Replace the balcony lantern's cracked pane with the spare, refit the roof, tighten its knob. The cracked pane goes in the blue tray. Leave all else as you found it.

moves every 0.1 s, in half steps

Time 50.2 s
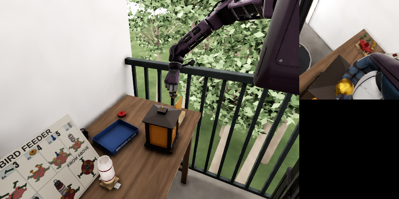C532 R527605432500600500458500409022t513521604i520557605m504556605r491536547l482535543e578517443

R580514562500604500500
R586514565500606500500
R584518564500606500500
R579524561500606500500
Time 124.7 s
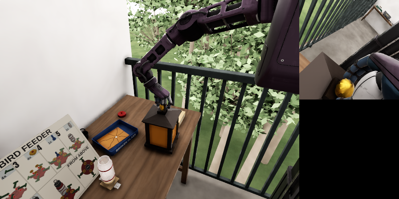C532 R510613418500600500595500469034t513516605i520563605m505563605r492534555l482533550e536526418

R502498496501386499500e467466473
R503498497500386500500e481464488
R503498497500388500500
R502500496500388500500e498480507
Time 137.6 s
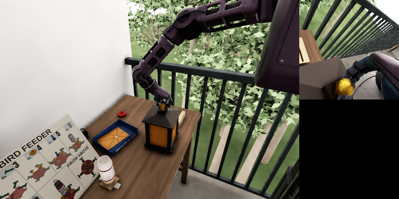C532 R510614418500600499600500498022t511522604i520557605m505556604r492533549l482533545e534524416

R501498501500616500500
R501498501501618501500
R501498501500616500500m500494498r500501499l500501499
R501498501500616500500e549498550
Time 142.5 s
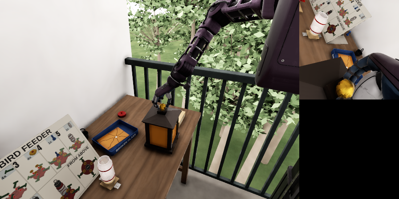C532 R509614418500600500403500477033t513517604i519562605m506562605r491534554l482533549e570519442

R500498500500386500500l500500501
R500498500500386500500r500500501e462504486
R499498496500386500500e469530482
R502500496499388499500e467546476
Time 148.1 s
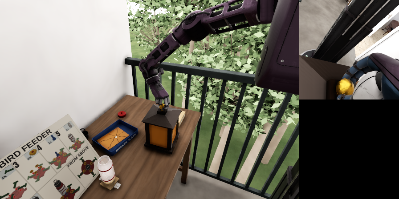C532 R509614418500600500549500413022t512522604i520557605m505556605r492536547l482535542e542528424

R501500499500610500500
R501500499500610500500e584488561
R501500499500610500500
R501500499500608503500
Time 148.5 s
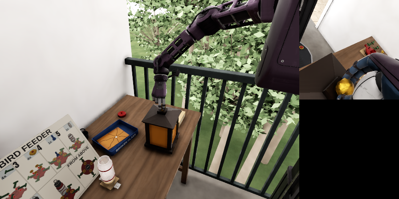C532 R509614418501600500474500403022t512522604i520557605m505556605r492536547l482535542e557525435

R501500499501608501500
R501500499501610501500
R500500497501608501500t504522493
R502498496500596503500
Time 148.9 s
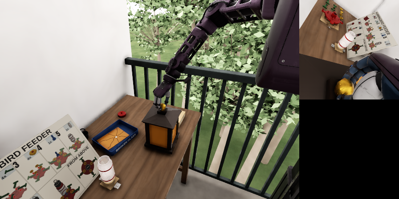C532 R510614418500600500415500448022t512522604i520557605m505556605r492536547l482535542e568519441

R500498497499580501500
R500500497500564500500e494490500
R502500496500552500500
R503500497501546499500t506520494i499490497m499491496e513514502
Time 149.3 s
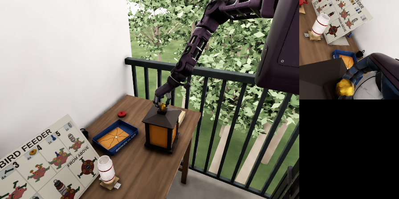C532 R510614418499600499401499488022t509522604i520556605m506556605r492536547l482535542e567516441

R501500499500544500500t507522493i499489497m499489496
R501500499500544500500t509522493e527530502
R500500497500542500500i498489497e528536501
R501498499500484500500t510522493e492488500
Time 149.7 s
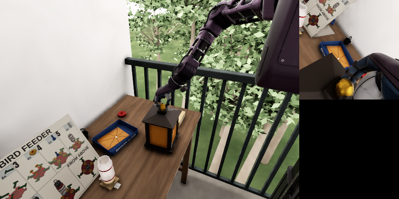C532 R510614419500600499401500516021t509522604i521556605m505556606r492536547l482535542e571522442

hold
hold
hold
hold
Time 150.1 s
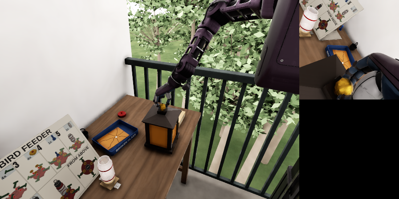C532 R510614419500600499400500501022t512522604i521557605m505555605r492536547l482535542e569518442

R502500493501498499500t504511497i499494498m500495498
R500500492501494499500t500499500i500499500m500499500e503504500
R500500492501488499500t500498500i500502500m500502500e510506502
R502498493500478500500t500496500i500504500m500504500
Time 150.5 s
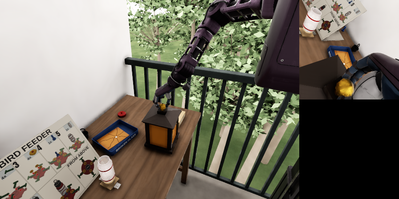C532 R510614418501600500400501495026t511519604i521558606m505557606r492536547l482535542e569518442

R502498493500462500500t501497500i500504500m500504500
R502498496501452501500
R500498497500464500500
Rm500501500r500500501l500500501
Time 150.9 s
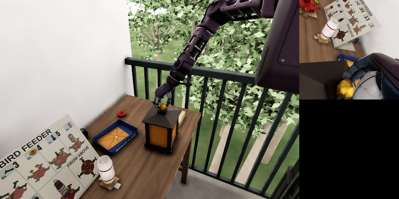C532 R510614418500600500405500470031t512517604i521561606m505560606r492536547l482535542e569517442

Ri499500500r500499503l500499503
Rt500501500l501498505
Ri499499500r500499505l500499503
Rt501501500m500500499l501499504
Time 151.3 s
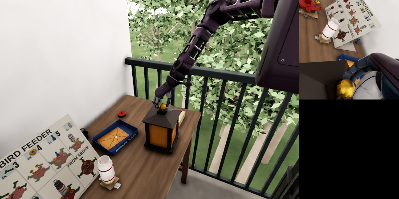C532 R510614418500600500405500470031t512518604i520561605m505561606r492534551l482534547e568517442

Rl500499503
R497500494r500500502
hold
Rr500500502
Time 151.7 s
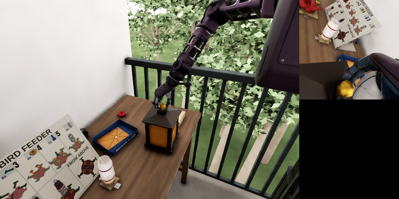C532 R509614418500600500405500470031t513518604i520561605m505561605r492534554l482533549e568517441

hold
hold
R501498499501500501500t500505500i500495500m500496500l501500501
R503500500
Rt500502500i500494500m500496500
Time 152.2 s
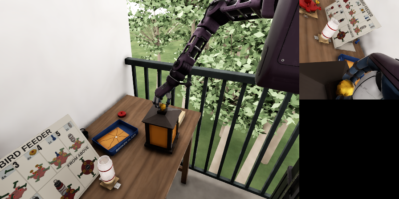C532 R510614418500600500405500470025t513520605i520557606m505559605r492534555l482533550e569517442

Ri500499500m500500501
R499502499500502500500t501513497i499493498m500494498r500500499l500500499
R500504500500506500500t502527491i498487496m499488495r500500497l500500498
R500502500500512500500t504535485i498483494m499484493
R499500499500520500500l501500498
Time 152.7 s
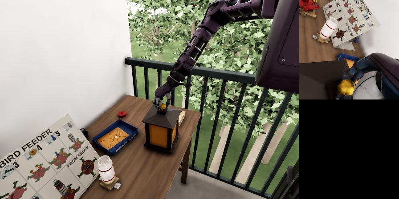C532 R510614418500600500404500473022t513522604i520556605m505557605r492534553l482533549e569518442

R499500499500528500500i498482493m500483493r500500498l501500498
R499500499500534500500r500500498e518518502
R499500499500538500500t505530487i497484494m500485494r500500498l500500498
R499500499500538500500t506528489i497487496m500486495r500500498l500500498e525530501
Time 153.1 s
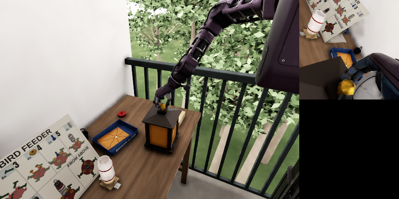C532 R510614418500600500400500495021t509523604i521554605m505557605r492534551l483533547e572521442

R500500500500536500500t507524491i497489496m500488495r500500498
R500500500500534500500t509521493i497491497m499490496r499500498l500500498
R500500500501522501500t510518495i497492498m499490497r499501498
Rt511516496i497493498m499491497l500501499
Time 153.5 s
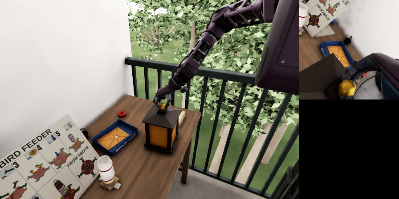C532 R510614417500600500401500517021t508523604i521554605m505558605r492534549l482533544e575525442

Rt512515496m499490497l500501499
R499500501501502499500r500501499
Rt511518495i497491497m499489496l500501499
R500500500t510522492i497489496m500488495r500501499
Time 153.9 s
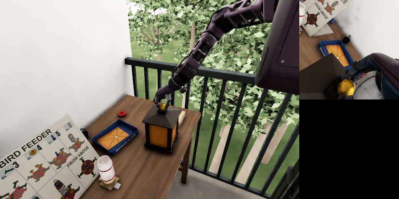C532 R510614418500600501402500518022t510522604i521555605m505558605r491535548l482534543e574525442

Rt510523492i497488496
R500500500500500500500t505512497i499494498m500494498
R500500500500498500500t500499500i501500500m499500500
R500500500500492500500t500498500i500502500m499502500
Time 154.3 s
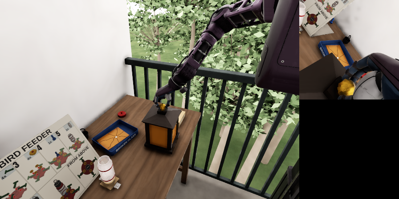C532 R510614418500600500401500517023t510521604i521556605m505558605r491536547l482535543e574525442

R501500499500484500500t500496500i500504500m500504500
R501498499500470500500
R500496497500454500500m500502500
R499494499500456500500i500501500m500499500
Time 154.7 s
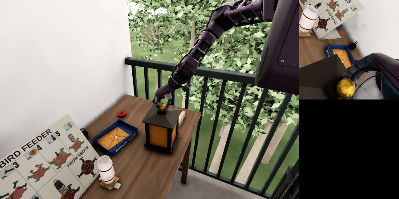C532 R510614418500600500400500498030t510518604i521559605m505562605r491536547l482535543e574522442

Rt501499500i499501500m500499500r500499502l500499502
Rt501500500r500498503l501498503
R502498496500500500500t502500500r500498505l500499504
Rr500499503
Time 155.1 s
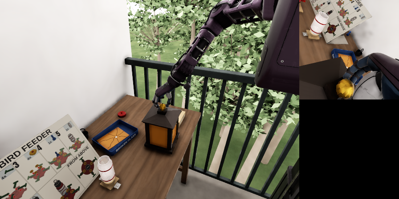C532 R510614418500600500401500487031t511517604i520560605m505561605r492534550l482533546e573521442

R500500497t501505500i500495500m500495500r500500506l500500505
Rr500500504
R499502499i500495500
Rt500501500i500499500m500499500
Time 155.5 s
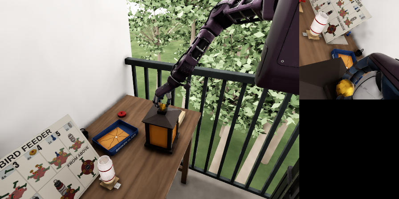C532 R510614418500600500401500487025t512519605i520557606m505558605r492534555l482533550e573521442

Rt501514497i499494499m500494498r500500499l501500499
R500502497t503527491i498488496m500488495r500500497l501500498
R500504497500504500500t504534485i497483494m500484493
R500504497500512500500l501500498
R500502497500520500500t504533485i498482494m499483493r500500498l501500498
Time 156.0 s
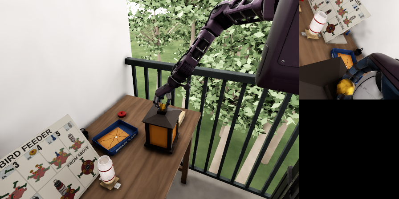C532 R510614418500600500400500490022t512522604i520556605m506557605r492534553l483533548e573522442

R500502497500530500500r500500498
R500502497500534500500t505531486i498483494r500500498l500500498
R499502499500536500500t505528488i497486495m500485494r500500498l500500498
R499502499500538500500t506525491i496488496m501487495r500500498
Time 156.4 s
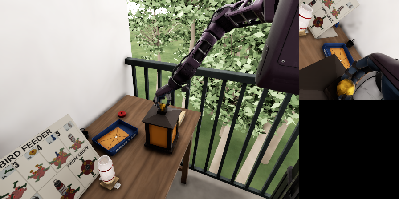C532 R510614418500600500401500512021t510523604i522555605m504557605r492534551l482533546e576525442

R499502499500538500500t506522493i497489497m501489496r500500498l500500498
R501502499500536500500t506521493i497490497r500501498
R501502499500524500500t505520494m500490497
Rt505519495i498490497l500501499
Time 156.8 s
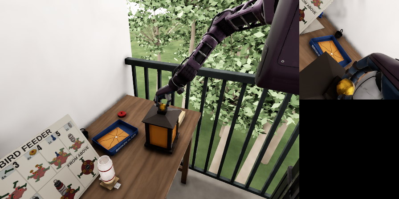C532 R510614418499600500406500534022t512522604i520556605m505557605r492534548l482533544e576529441

Rt504520494i498489497r500501499
Rt504521493m499489496
hold
Rt502511497i499494498m500494498
R500502497501498499500t500499500i500499500m501500500e494494500
R500502497501490499500t500497500i500502500m501502500e496490501
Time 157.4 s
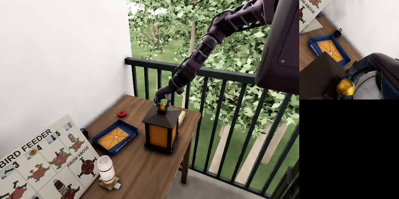C532 R510614418500600500406500534023t512521604i521556605m505557605r492535547l482534543e576529441

R500502497500482500500t500496500i500504500m500504500
R500500497500470500500
R501496499500456500500
R501494499500458500500t501499500i500502500r500500501l500500501
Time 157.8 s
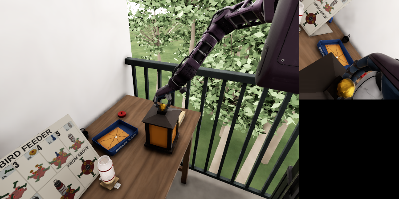C532 R510614418500600500401500514030t511518604i521560605m505561605r492535547l482534543e576526442

R500496500500476500500i499501500r500499505l500499503
hold
R499498496l500499505
hold
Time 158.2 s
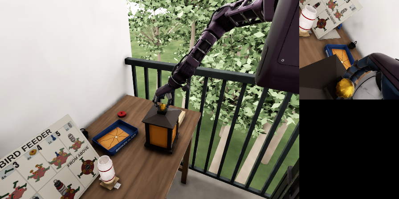C532 R510614418500600500400500504031t512517604i520561605m505561605r492534552l482533547e576524442

Rt500505500i500495500m500495500r500500503l501500503
R500500497
Ri500495500m500495500
Rt501505499i499497499m500497499
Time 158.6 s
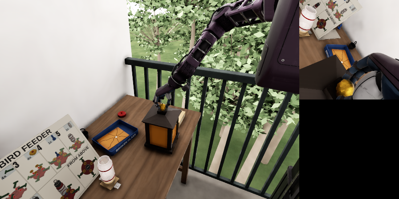C532 R510614418500600500400500504025t512520604i520558606m505558606r492534555l483533550e575524442

R500502497t502518495i499491497m500492496r500500499l500500499
R500504497500502500500t503530488i498485495m500486493r500500497l500500498
R500504497500506500500t504533486i498483494m500484493
R500502497500514500500t505533486l501500498
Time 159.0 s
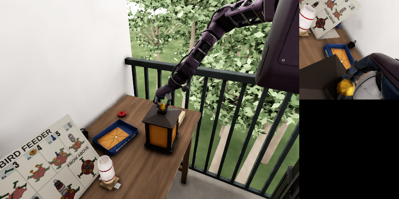C532 R510614418500600500400500507022t511522604i521556605m506557604r492534552l482533548e576525442

R499502499500522500500r500500498l501500498
R499502499500528500500r499500498e500512497
R500502497500534500500t507532486r499500498l500500498
R500502497500536500500t508531487i497485495r500500498l500500498
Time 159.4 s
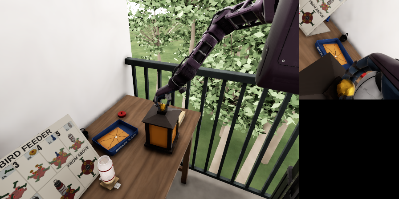C532 R510614418500600500404500526022t509522604i521555605m507557605r492534550l483533546e576527441

R501502499500538500500t509529488i497486496m498485494r500500498
R501502501501538499500t509528489i498488496r500501498l500500498
R501502501501536499500t511527490l500501499
R501502501500524500500t512525491i498489497m498486495l500501499
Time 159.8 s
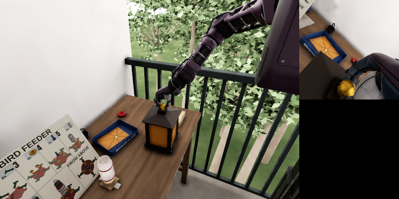C532 R510614418500600500412500548021t507522604i521554605m506558605r492535548l482533544e575531440

Rt512524491i497491497r500501499
R501502499t513523492m499487495l500501499
Rt512522493m499489496
Rt512522492i498488497r500501499
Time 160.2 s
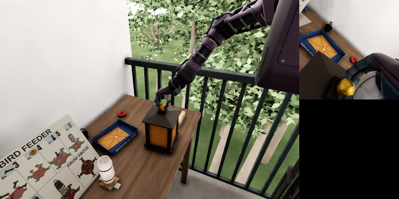C532 R510614418500600500413500550022t511522604i520556605m505557605r492535547l482535543e575531440

Rt506512497i499494498m500494498
R501500499501500499500t496500500i501500500m501500500r500500501
R501500499500494500500t496498500i500503500m501502500r500499501e497490503
R501500499500484500500t497496500i500504500m500504500l500499501e500484506
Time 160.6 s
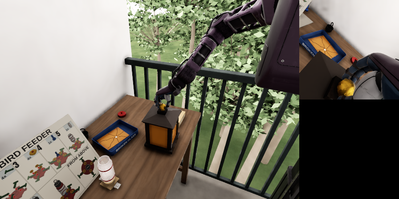C532 R510614418500600500412500547026t510520604i521558605m505559605r492535548l482535543e575531440

R500498500500470500500
R499496499500456500500m500502500
R500494497500458500500t501499500m500499500r500500502l500500501
R500496497500476500500t502500500i499500500m500499500r500500503l501499502
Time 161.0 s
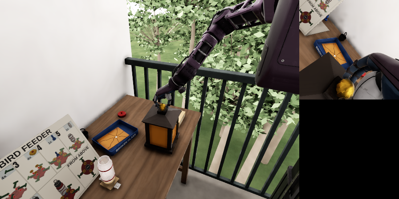C532 R510614418500600500403500523030t510518604i521560605m505561605r492535549l482534544e576527441

Rr500499503l501499504
Rt502500500i499500500r500498503l500500503
Rr500498503l500500502
Rt501504500i500496500m500495500r500500504l500500503
